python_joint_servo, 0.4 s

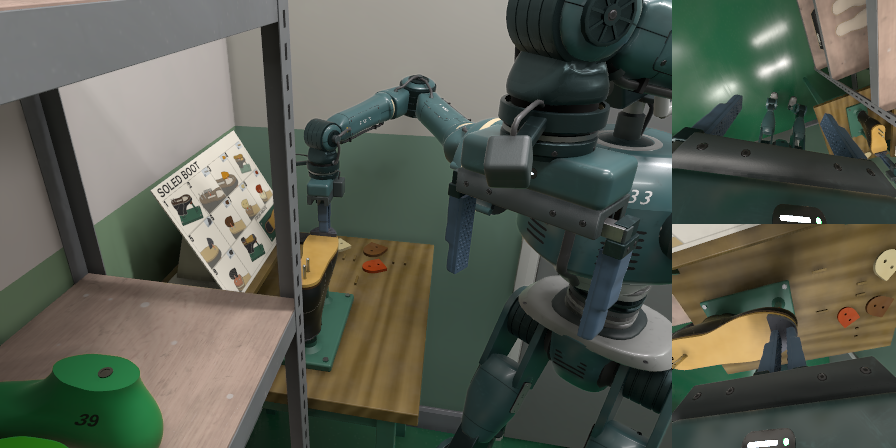R joints 64 119 -67 122 -80 84 -121, 230 -502 215, -1 0 -100, -80 -60 1, 9. L joints 138 3 -135 41 -31 105 -154, 531 115 497, 0 0 -100, 0 -100 0, 110. Torso joints 394. Base. Camera 867 277 730, -58 -67 -45, -75 66 -1
right.servo_j([1.119, 2.076, -1.173, 2.137, -1.395, 1.460, -2.117])
right.gripper.move(0.009)
left.servo_j([2.401, 0.049, -2.358, 0.708, -0.548, 1.838, -2.689])
left.gripper.move(0.110)
torso.move(0.394)
base.move(0.000, 0.000, 0.000)

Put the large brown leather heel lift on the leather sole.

right.servo_j([1.170, 2.210, -1.190, 2.144, -1.347, 1.487, -2.100])
right.gripper.move(0.068)
